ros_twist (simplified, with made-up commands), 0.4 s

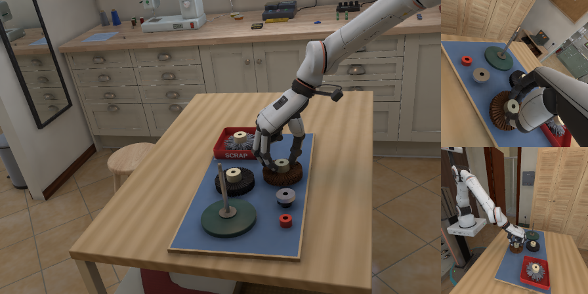R 631 -218 923, 0 -1 -100, 93 37 -1, 33, tips 22 40 176, 33 94 177, 9 95 177, -14 57 87, -30 57 79. Camera 558 783 1558, 20 -85 -49, -98 -15 -14

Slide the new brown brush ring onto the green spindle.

twist: {linear: {x: 0.011, y: 0.015, z: 0.126}, angular: {x: 0.00, y: 0.00, z: 0.00}}
gripper: {position: 0.017}
thumb: {thumb_x: 0.000, thumb_y: 0.007, thumb_z: -0.002}
index: {index_x: -0.002, index_y: -0.005, index_z: 0.001}
middle: {middle_x: 0.000, middle_y: -0.004, middle_z: -0.002}
ring: {ring_x: -0.002, ring_y: 0.004, ring_z: -0.014}
little: {little_x: -0.001, little_y: 0.004, little_z: -0.011}
